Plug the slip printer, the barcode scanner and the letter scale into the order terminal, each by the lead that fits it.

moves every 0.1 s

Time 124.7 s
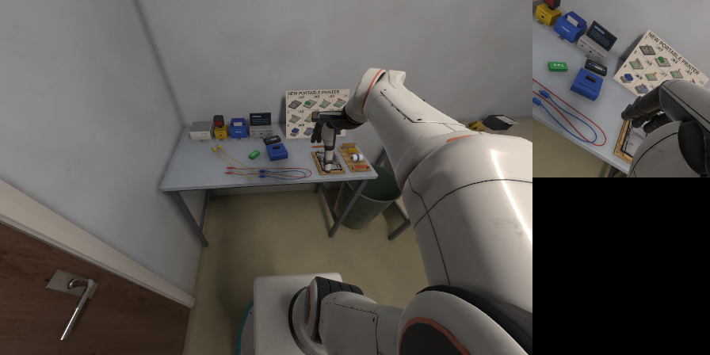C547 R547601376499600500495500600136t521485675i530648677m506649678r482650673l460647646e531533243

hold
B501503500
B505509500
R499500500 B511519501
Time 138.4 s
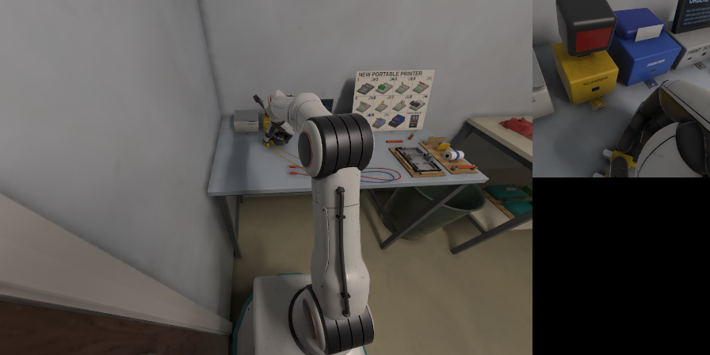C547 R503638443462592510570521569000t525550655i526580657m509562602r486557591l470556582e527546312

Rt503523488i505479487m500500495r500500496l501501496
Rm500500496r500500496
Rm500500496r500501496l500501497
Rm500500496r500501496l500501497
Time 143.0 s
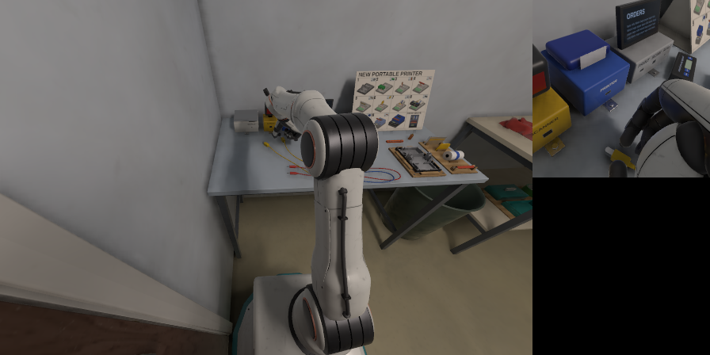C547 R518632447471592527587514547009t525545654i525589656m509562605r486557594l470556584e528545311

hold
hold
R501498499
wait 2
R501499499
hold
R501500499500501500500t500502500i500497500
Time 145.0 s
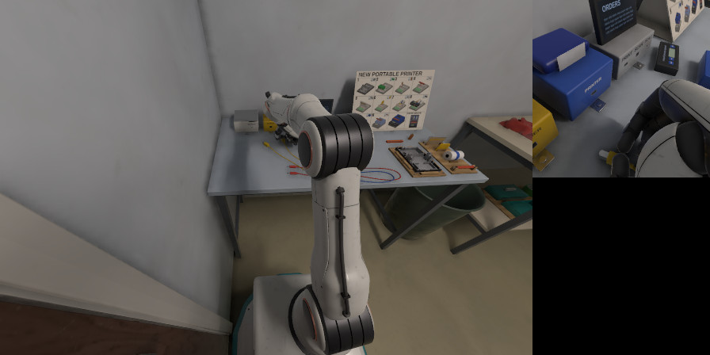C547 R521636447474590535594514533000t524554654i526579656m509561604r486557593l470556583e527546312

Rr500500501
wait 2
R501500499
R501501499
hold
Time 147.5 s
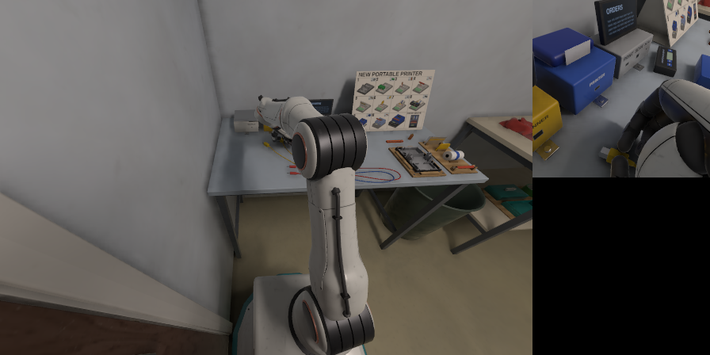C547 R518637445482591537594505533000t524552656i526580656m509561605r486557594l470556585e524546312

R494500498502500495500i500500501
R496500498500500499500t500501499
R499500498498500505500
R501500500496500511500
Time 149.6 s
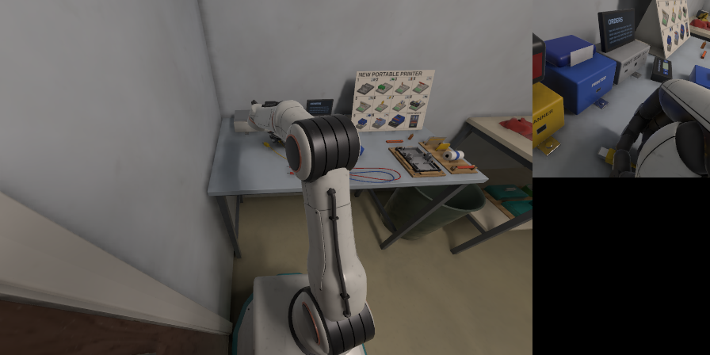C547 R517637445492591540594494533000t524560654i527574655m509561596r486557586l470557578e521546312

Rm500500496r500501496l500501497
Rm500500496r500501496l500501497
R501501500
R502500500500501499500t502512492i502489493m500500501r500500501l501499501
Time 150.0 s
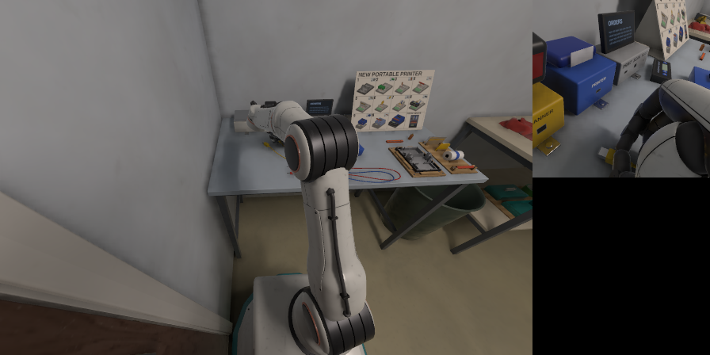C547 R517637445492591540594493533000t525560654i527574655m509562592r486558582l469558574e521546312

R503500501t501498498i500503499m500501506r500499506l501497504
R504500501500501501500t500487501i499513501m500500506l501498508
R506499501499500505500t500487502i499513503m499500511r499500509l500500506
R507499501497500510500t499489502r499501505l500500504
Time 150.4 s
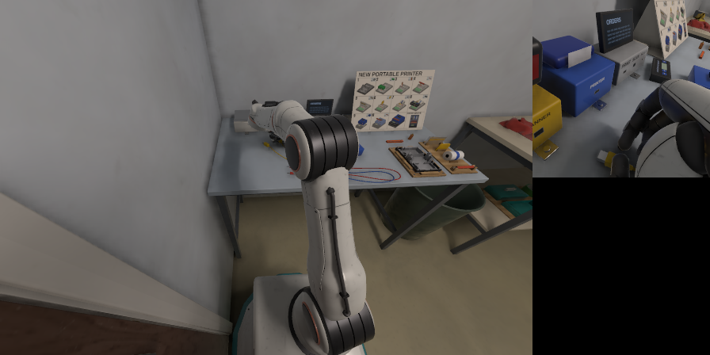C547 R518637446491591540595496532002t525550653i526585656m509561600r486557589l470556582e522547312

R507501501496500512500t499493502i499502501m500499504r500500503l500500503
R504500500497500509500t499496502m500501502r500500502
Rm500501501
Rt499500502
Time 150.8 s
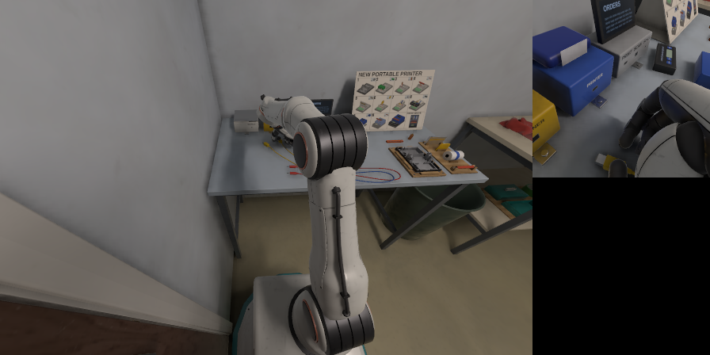C547 R519637446479591536595509531008t525545654i525587657m509561605r486557593l470556584e525546312

hold
R501500499500500501500t499502501i500498500
R501502499498500506500t500501499i500499499
R502502500496500511500t500507497i501494496m500500497r500500497l501500498
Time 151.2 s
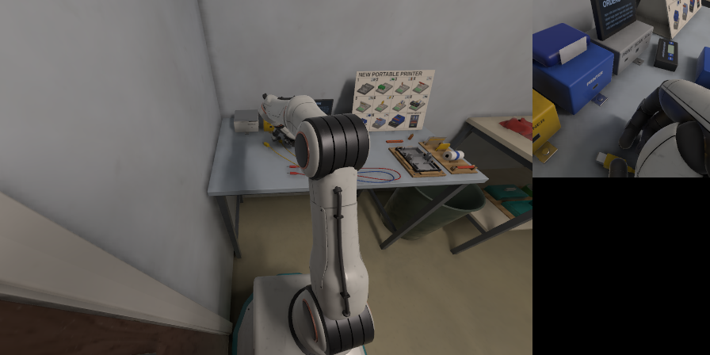C547 R519637446476591535594513531006t525547655i525587657m509562605r486557594l470556585e525546312

R502501500497500510500t501512495i502489494m500499495r500500496l501500496
R500499499498499507500t501515494i502486493m500500495r500500496
R497498498i502491496m500500495r500500496l501501496
R496498498500500501500t499492504i498509505m500500503r500500503l500500503
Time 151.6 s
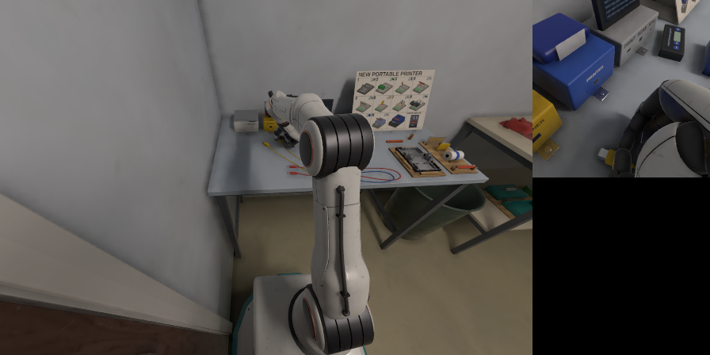C547 R518638446466589531592525531000t526559650i527576651m509562599r486557589l470556580e527546313

R496500497t499491505m500500507r500500503l500500503
R496500497r500500503
R497503498500500499500i499505503r500500502l500500502
R498506498501500497500i499504503
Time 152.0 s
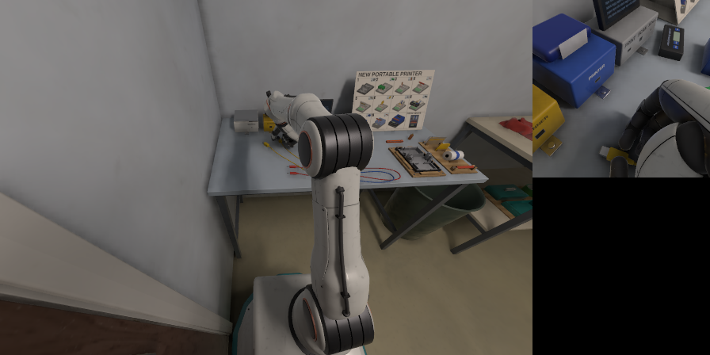C547 R516637445466589532592524531001t525550655i526583654m509561605r486557593l470556583e527546312

R498507498502500492500i499503504
R498506498504500488500
R497506497504500486500i499504505
R497506497504500487500
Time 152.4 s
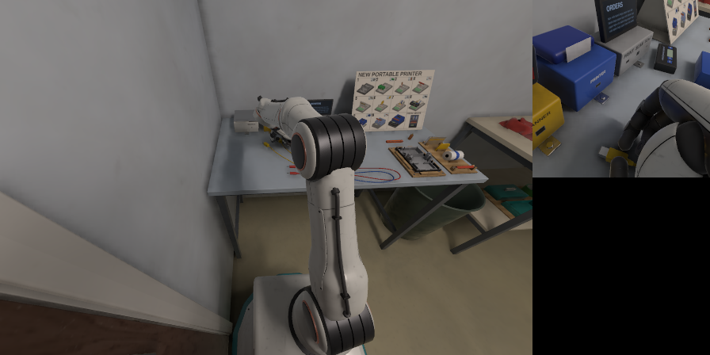C547 R516637445480591536594508532001t524550655i526583655m509561605r486557594l470556585e524546312

R498506498502501492500i499504505
hold
Ri498504504
Ri498504504
R501506499499500501500t500503500i499501503
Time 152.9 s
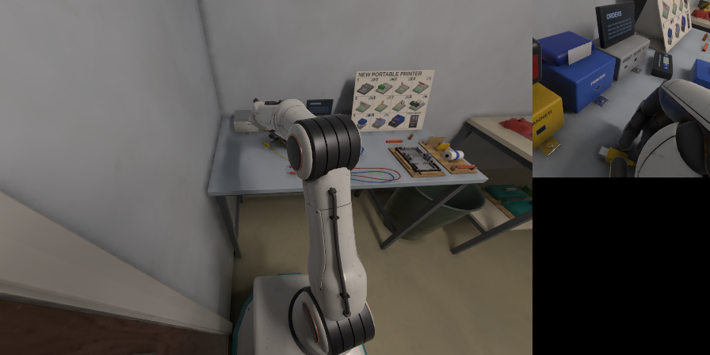C547 R516637445487591539595500532001t524550655i526583656m509561606r486557594l470556585e522546312

R502505499497500507500t500505500i500498501
R503502500496500513500t500505500i501497501
R505500500495500515500t500500499
R505497500495500514500i500498501
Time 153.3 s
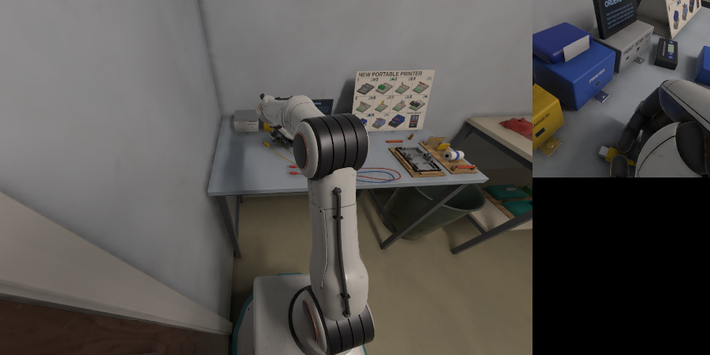C547 R517637445474590534594515531000t524552656i527579656m509561606r486557594l470556585e525546312

R505497500497500510500i500497501
R504498500i500496500
R503499500501500498500t500504499i500497498m500500499
R501500500502500494500t502513494i502490493m500500496r500501497l501500497
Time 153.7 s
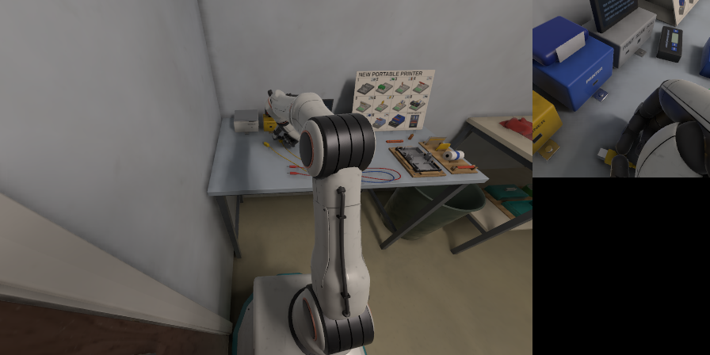C547 R518636445467589532592523531000t524553654i527576656m509561605r486557594l470556585e527546312

R499501500504500489500t503520490i504483489m500499495r500500496l501501496
R497501499505500485500t499501502i499500502m500500502r500500501l500500501
R494500498506500483500t499501502
R494500498505500485500t500502501i500501502
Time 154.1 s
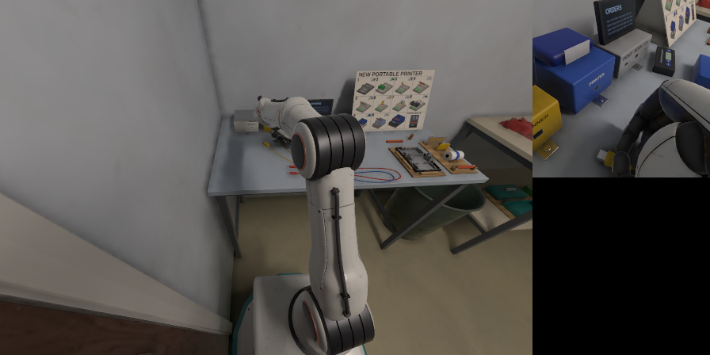C547 R518637445482591537595506532000t524557654i527574656m509561604r486557592l470556583e523546312

R495500499503500490500t500501499i500498499m499501499r500500499l501500499
Rm500500496r500500496l501500496
Rm500500495r500500496
Rm500500496r500500496l500501497
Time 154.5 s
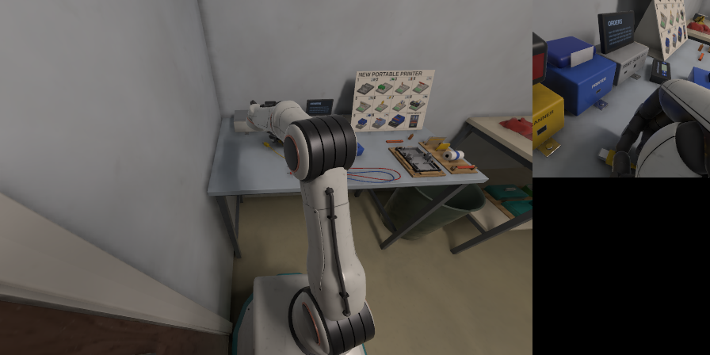C547 R517637445493591540595493532000t524557654i527574656m509561601r486557590l470556581e521547312

R501500499501500500500m500500497
R502500500t500498500i500502500m499500500r500501500
R504499500501500499500t500494501i499508500m499500503r500500503l500500502
R505499501499500501500t500491501i499511500m500499505r499501504l501498504
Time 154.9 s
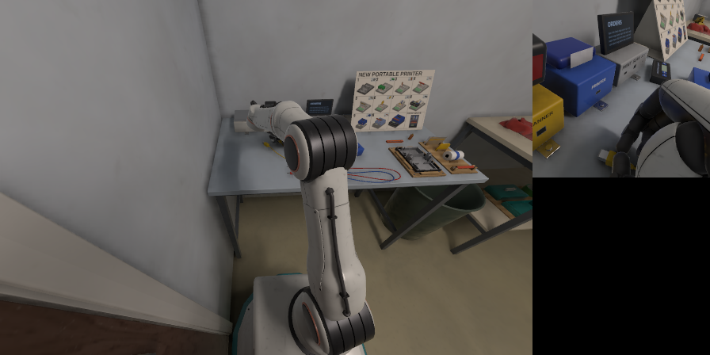C547 R518637446494591541594492532000t524555653i526577656m509562600r486557589l470557580e521547312

R506499501498500505500t500492501i499509500m500500503r500500503
R506501501497500510500t500494501m500501503r500500503l500500502
R506501501496500513500t500496501
R504500500497500509500l500500501
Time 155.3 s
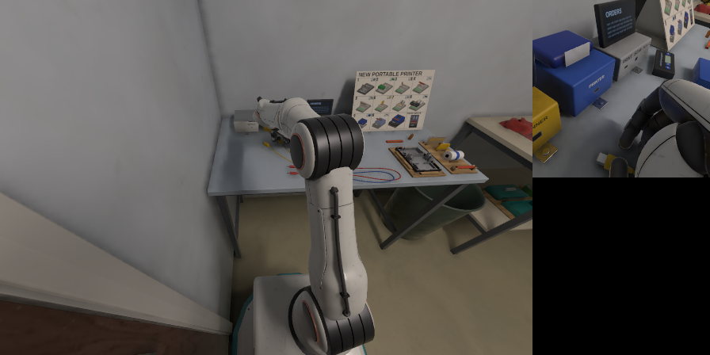C547 R519637446482591537595506532006t525547654i525586656m509562605r486557594l470556584e524546313

hold
R501499499t499499501
hold
R501499499500500501500t500502501i500499500
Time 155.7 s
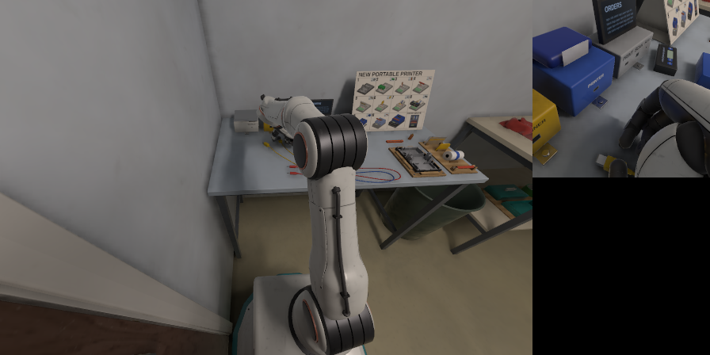C547 R519637446480591536594509532007t525546654i525587656m509562605r486557594l470555585e525546312

R501501499498500507500t500503499r500500499
R502501499496500512500t501508497i501494497m500500497r500500497l500501497
R502500500497500511500t501513494i502489494m500500495r500500496l501501496
R499499500498500506500t501514494i502488493r500500496l501501496
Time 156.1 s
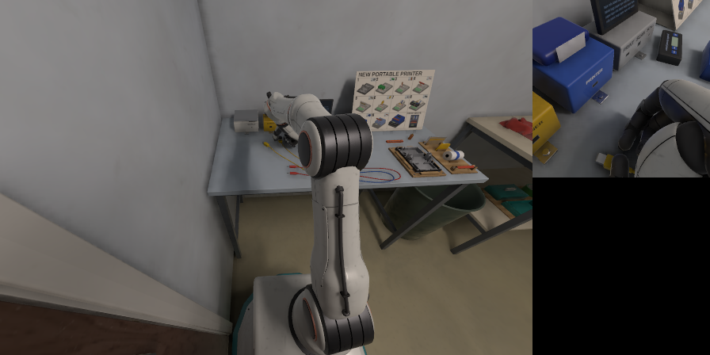C547 R519638446468589532593522531000t526555651i527580653m509562602r486557591l470556582e527546313

R497498498499500503500t500509497i501492497m500500495r500500496l501501496
R495499497t498491505i498508506m500500503r500500503l500500503
R495499497m500499505r500500503l500498504
R495500497
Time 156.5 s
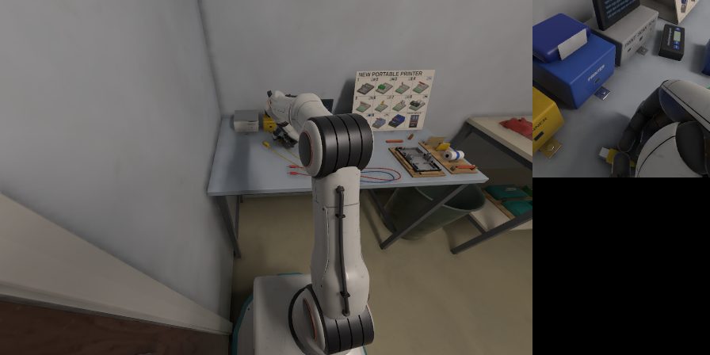C547 R517637446466589532592524531000t524553653i526581655m509561603r486557592l470556583e527546313

R497503498500500499500t500497501m500500503r499500502l500500502
R498506498501500497500i499504502m500501502
R498506498502500492500i499504503r500500502
R497506498503500488500
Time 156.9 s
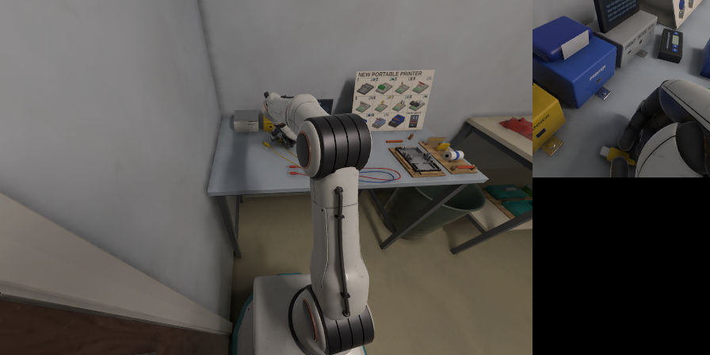C547 R516637445471590533593518531001t524550654i526582654m509562605r486557594l469556585e525546312

R497505497504500487500i499505504
R498505497504500487500i498504504
R499505498503500492500i498504504
Ri498504504
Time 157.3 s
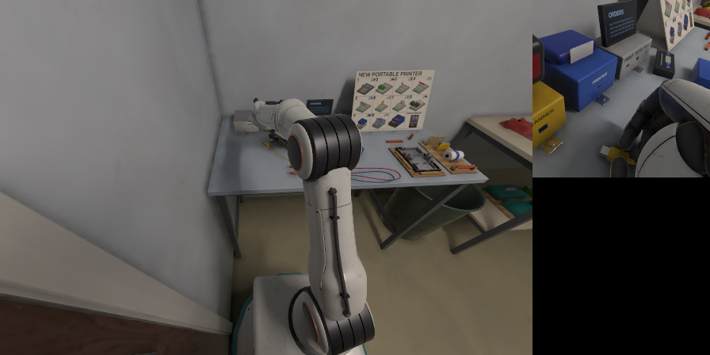C547 R516637445487591539595500532002t524550654i526583656m509562606r486557594l469556585e522546312

Ri499504504
Ri499504504
Rt500503500i499501503
Rt500505500i500498501
R500506499i500497501
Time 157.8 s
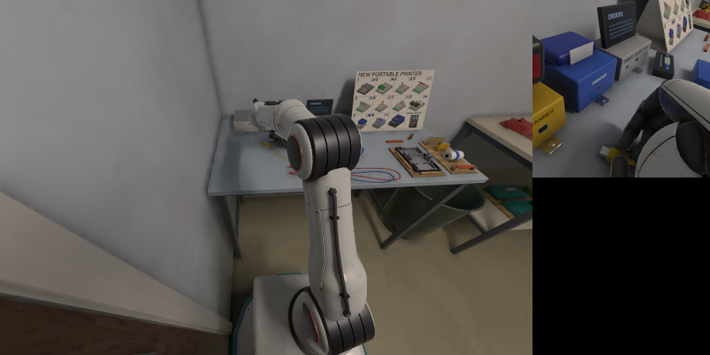C547 R516637445487591539595500532000t524552654i526582656m509562606r486557594l469556585e522546312

R500506499t500499500
Ri500498501
Ri500498502
Ri500498502
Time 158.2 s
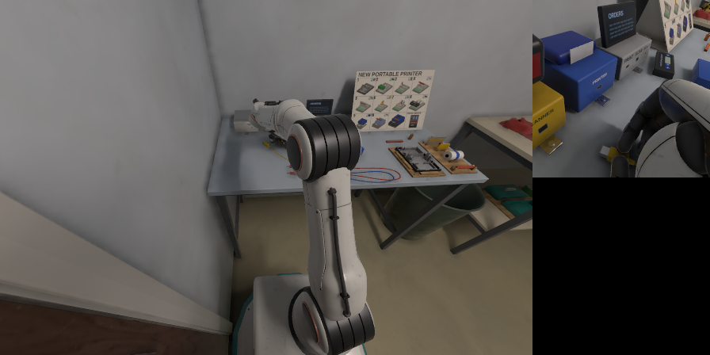C547 R516637445487591539595500532000t524552654i526578655m509562606r486557594l469556585e522546312

Ri500498502
Ri500497502
Rt501504499i500499500m500500499r500500499l501500499
Rt502513495i501492496m500500496r500500496l501500497
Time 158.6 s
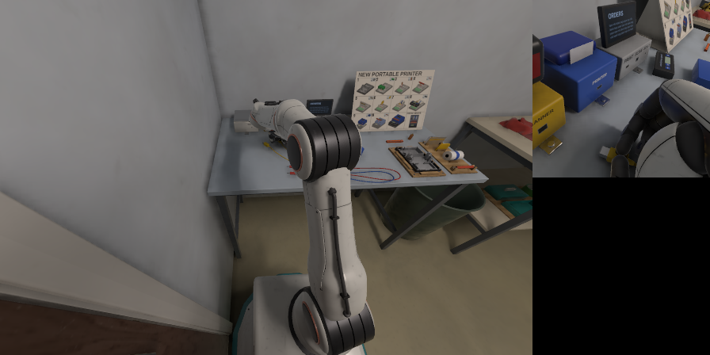C547 R516637445487591539595500532000t524552654i527574655m509562606r486557594l470556585e522546312

Rt503521490i503485491m500499495l501500496
R500502500500501500500t503521489i503485491m500500495r500500496l501501496
R497492504500504500500t503521489m500500495r500500496l501501496
R492482509500507499500i503485491m500500496r500500496
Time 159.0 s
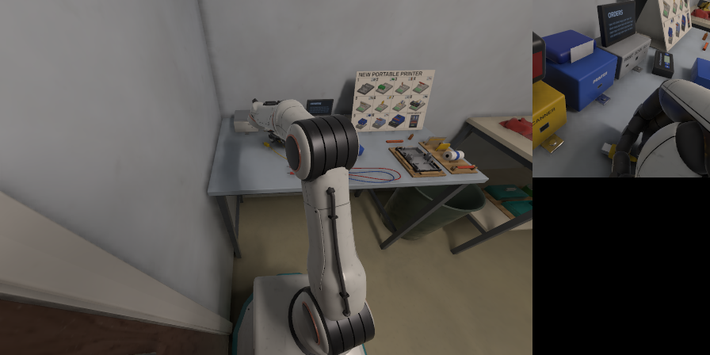C547 R515638445487591539595500531000t525557653i527572653m509562600r486557589l470556580e521547313

R485483515500511498500m500500496r500501496l500501497
R480492519500514498500i503484490m500500496r500501496l500501497
R479501521500514498500t503520489m500500496r499501496l500501497
R481503518501513499500m500500496r499501496l500501497
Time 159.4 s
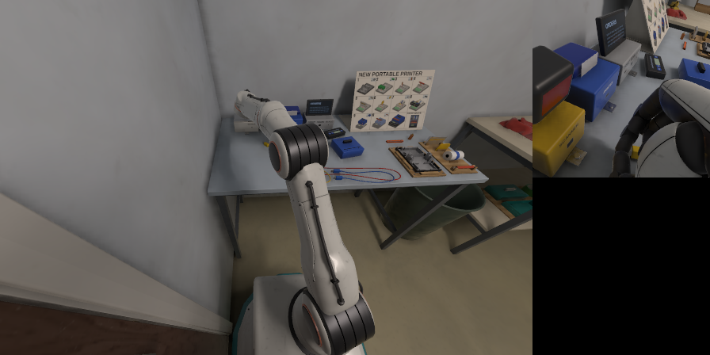C547 R508633453498592540599497512000t525558653i527572654m509562593r486558583l470558575e513559324

R489502510501508499500i503483490m500501497l500501497
Rm500501497r500502498l500501498
Rt503517490i503485491m500501497r500502498l500501498
Rt502513493i502489494m500501496r500501497l500501497
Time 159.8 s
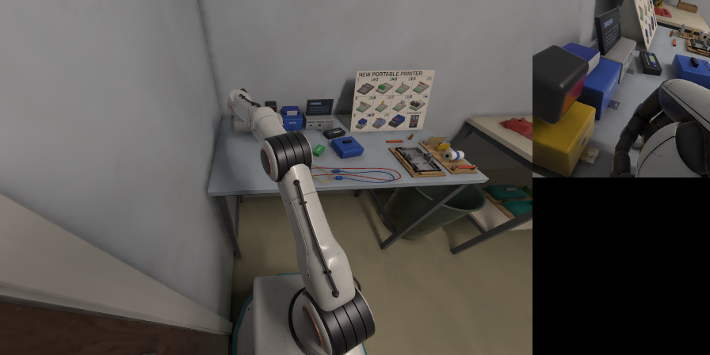C547 R505633456501591540600496505000t524558654i527572654m510563589r486559580l469559572e510566329

R502499499500499501500t502510494i502492495r500501498l500501498
R510499493500495503500t501504496i501499498m500499502r500499502l500499502
R518498486499490506500t500492500i499511501m500499508r500498506l502496506
R522496482499488508500t500485501i497519503m499499515r500498512l501496512
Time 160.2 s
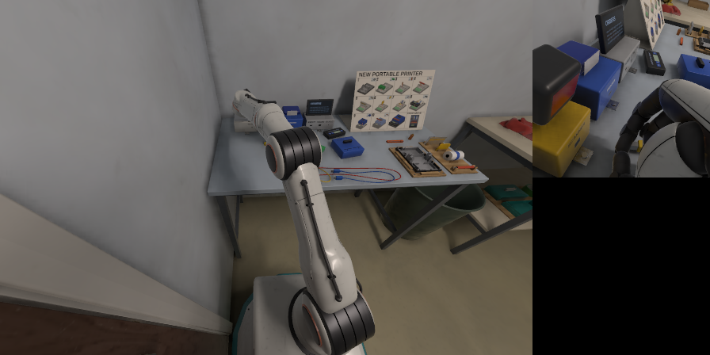C547 R508634454495592540599500512000t524556653i528575654m510562590r486558581l469558574e514558324

R522496481498487509500t500486502r500499509
R521498482498487508500m499500509
R521497483498489508500t499498500i499501500m500500505r500500503l501500503
R513497489499494505500t500501500r499500503
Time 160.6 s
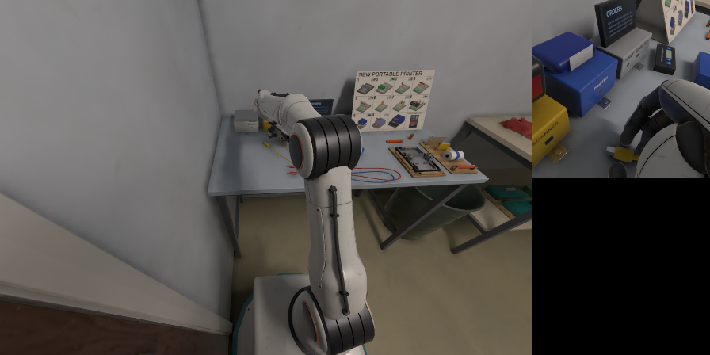C547 R515633447479591536595511529013t524542654i525591657m508562604r486557590l469556583e524546312

Rr499500503
hold
R500499499500500500500t500501500r500500501
R501499499
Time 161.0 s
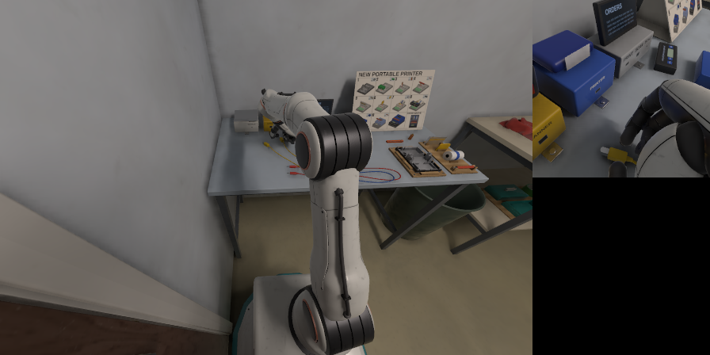C547 R517633445475590534594514532012t524543654i525591657m509562605r485557594l470556585e525545311

hold
hold
hold
R506503502500496500500t500504500i500496500
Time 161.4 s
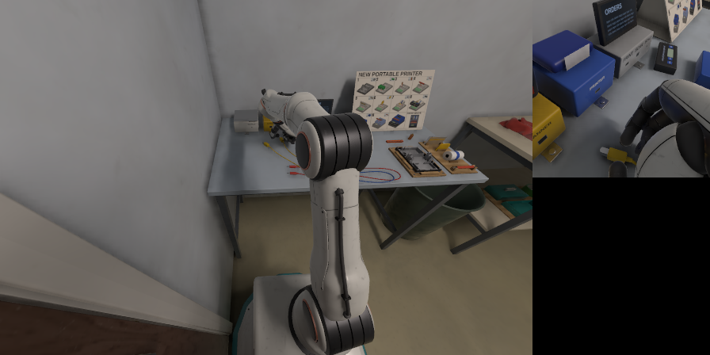C547 R517633445475590534594514532012t524544654i525591657m509562605r486557594l470556585e525545311

R511506505500493500500t500509500i501491500
R509504504t501504498i501497498m500500499r500500499l500500499
R503500501t500498500i500500499m500501500r500500501l501500500
Rt500500501i500497501m500500501r500500501
